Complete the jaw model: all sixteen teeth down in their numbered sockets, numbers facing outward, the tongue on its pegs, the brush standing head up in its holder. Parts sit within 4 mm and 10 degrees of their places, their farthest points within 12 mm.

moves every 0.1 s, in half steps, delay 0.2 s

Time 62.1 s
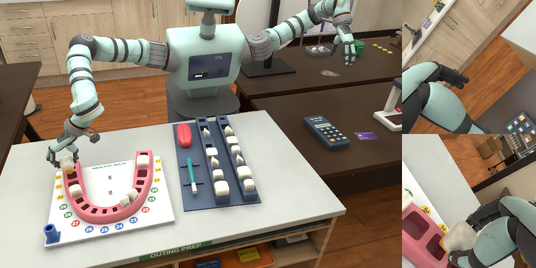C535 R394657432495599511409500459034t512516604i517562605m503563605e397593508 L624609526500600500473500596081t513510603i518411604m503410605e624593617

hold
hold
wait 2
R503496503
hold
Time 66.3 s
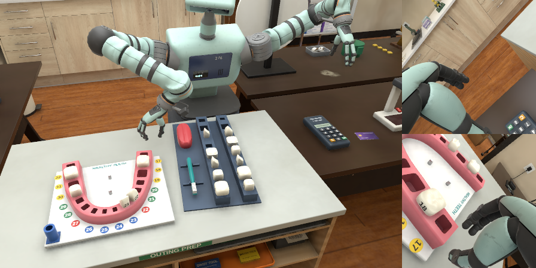C535 R459654467498600504404499473034t513517604i518563605m503563606e417583498 L624609526500600500473500596081t513510603i518411604m503410605e624593617

R607500561497508497500
R607500559497510499500
R602500557499508498500
R586504549499506498500
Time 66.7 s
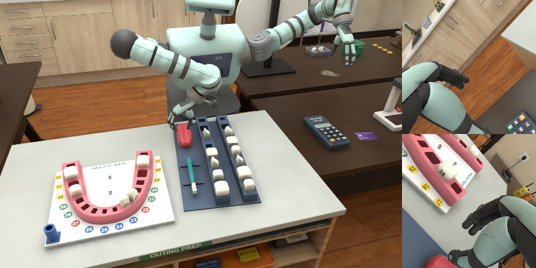C535 R483654480499600501402499479034t513516604i518563605m503563606e436583491 L624609526500600500473500596081t513510603i518411604m503410605e624593617

R568510539499506496500
R541516525
R517516513
R504510505
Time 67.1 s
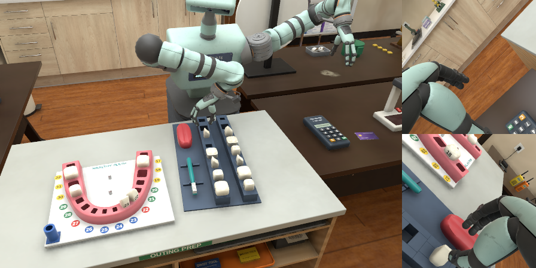C535 R500656489499600500401499484034t513516604i518563605m503563606e455587489 L624609526500600500473500596081t513510603i518411604m503410605e624593617

hold
hold
hold
hold
hold
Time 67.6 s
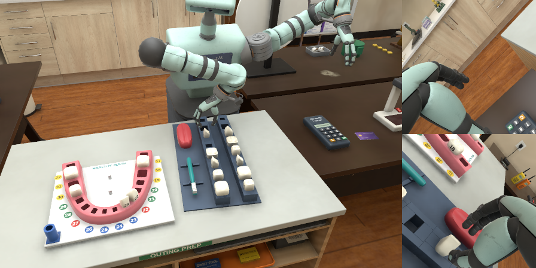C535 R502658490500600500401500484034t513516604i518563605m503563606e458589488 L624609526500600500473500596081t513510603i518411604m503410605e624593617

R496498499
hold
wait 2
R499510503500502500500
R499526503t500502500i500498500m500496499
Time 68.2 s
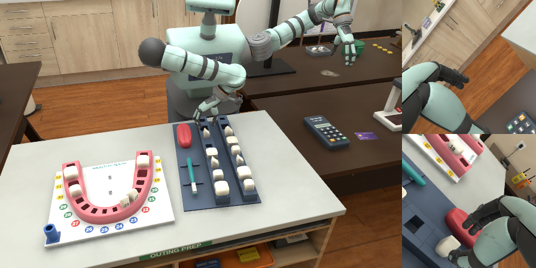C535 R502659490500600500401500484034t513516604i518563605m503563606e458589488 L624609526500600500473500596081t513510603i518411604m503410605e624593617

R498536501t500504500i500496500m500494499
R498538501498500501500
R499530503t500504500i500496500m500495500e505532490
R497518503i500496500m500496500e502524493
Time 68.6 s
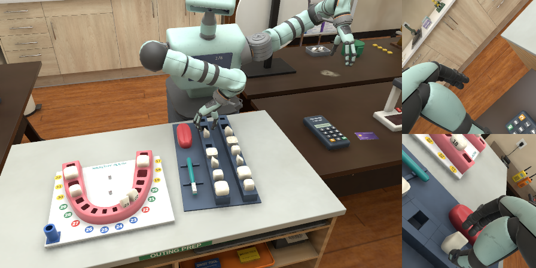C535 R502664490500600500401500485030t513518604i518561605m503560605e459593487 L624609526500600500473500596081t513510603i518411604m503410605e624593617

R496508501t500503500i500496500m500496500
Rt500503500i500496500m500496500
Rt500503500i500496500m500496500
Rt500499500i500496500m500501500
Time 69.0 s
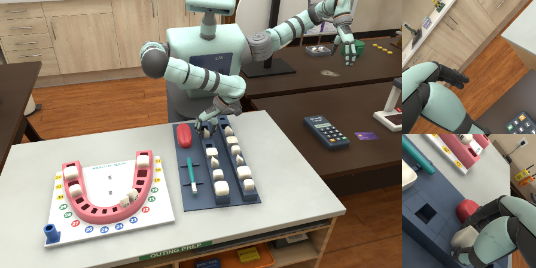C535 R502669490499600500401499485021t513521604i518556605m503555605e460597486 L624609526500600500473500596081t513510603i518411604m503410605e624593617

Ri500499500m501500500
Rt500506499i500498499m500498499
R498496501t501514497i500494498m500495499
R498488501t501517496i499491497m500494498
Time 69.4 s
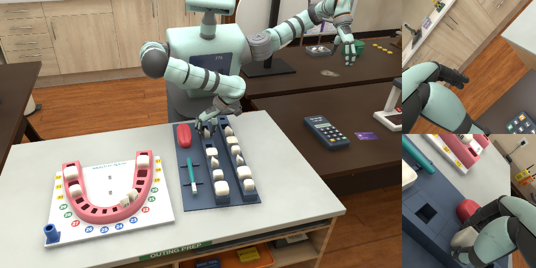C535 R502669490499600500401499485020t513521604i518553605m503554605e460597486 L624609526500600500473500596081t513510603i518411604m503410605e624593617

R497474503i499490497
R497448503i499489497m501493498
R496422501500502500500
R492414496500508500500t501515495
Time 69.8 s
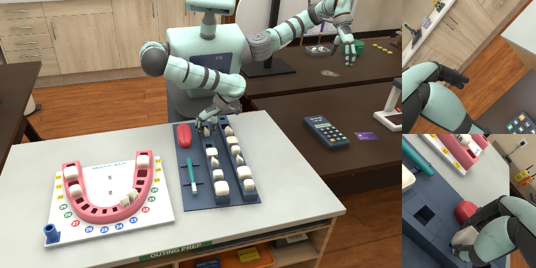C535 R502667490499600500401499485016t513524604i517553605m503553605e459596486 L624609526500600500473500596081t513510603i518411604m503410605e624593617

R490422489500518500500
R480448475500536500500
R471474462500552500500
R464490454500564500500
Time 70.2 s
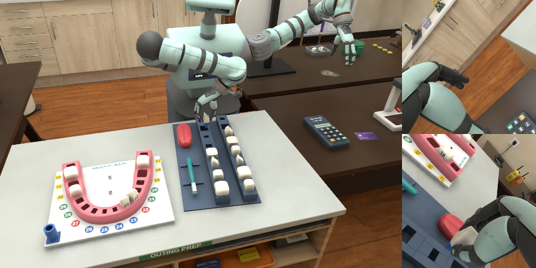C535 R501650489500600500400500492016t513524604i517552605m504552606e456583491 L624609526500600500473500596081t513510603i518411604m503410605e624593617

R460496449500572500500
R459498447500576500500
R458498449500576500500e463534486
R458498449500574500500e465538485
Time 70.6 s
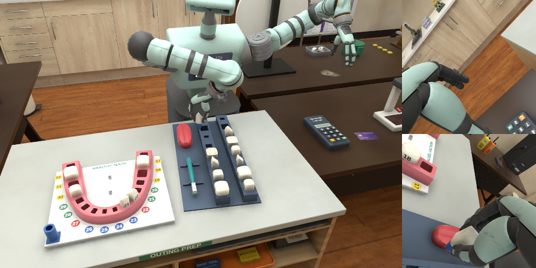C535 R494646478500600500408500538016t513524604i517552605m504552606e449585489 L624609526500600500473500596081t513510603i518411604m503410605e624593617

R460498449500574500500
R460498449500574500500
R460498449498574501500
R458498449498574501500
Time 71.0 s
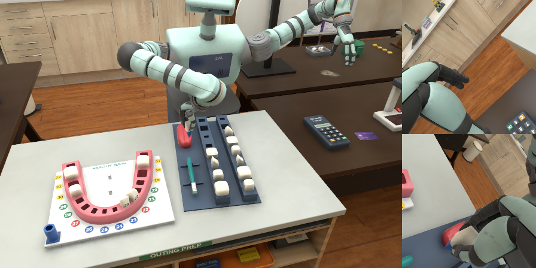C535 R485647466500600501445499583016t513524604i517552605m504552606e440593486 L624609526500600500473500596081t513510603i518411604m503410605e624593617

R458498449500574500500
R460498449500574500500
R460498449500576500500
R460498449500576500500
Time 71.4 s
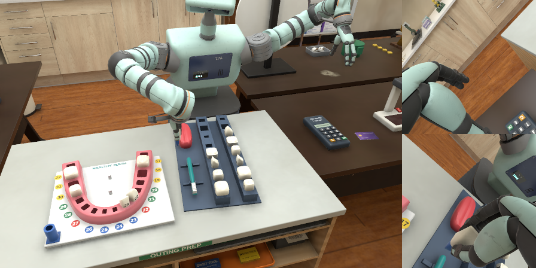C535 R476646454500600501500499600016t513524604i517552605m504552606e433600485 L624609526500600500473500596081t513510603i518411604m503410605e624593617

R460498449498574501500
R461498451498574501500
R460498449500574500500
R460498449500576500500
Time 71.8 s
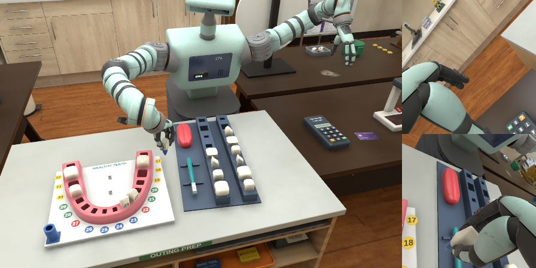C535 R468647442501600501555499583016t513524604i517552605m504552606e426606486 L624609526500600500473500596081t513510603i518411604m503410605e624593617

R461498451498576501500
R461498451498574501500
R461496451500574500500
R463496450498576501500
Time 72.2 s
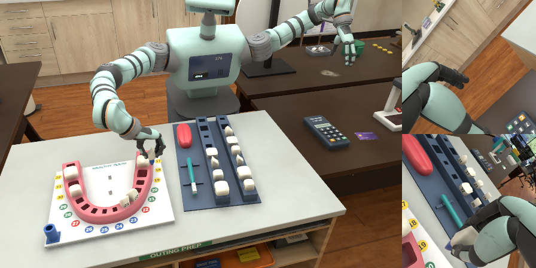C535 R459647430501600501592499539016t513524604i517552605m504552606e419611487 L624609526500600500473500596081t513510603i518411604m503410605e624593617

R464498449498576501500
R462496448498576501500t500515496i500490497m500493497
R463496450498574501500
R463498450498574501500
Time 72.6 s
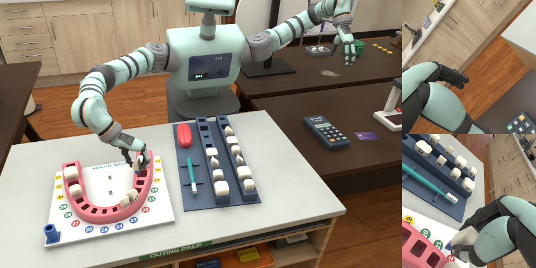C535 R450647418501600501598499481016t513524604i517552605m504552606e413613490 L624609526500600500473500596081t513510603i518411604m503410605e624593617

R464498449498574501500
R466496453498570501500
R470496458498564501500
R478502470499546503500
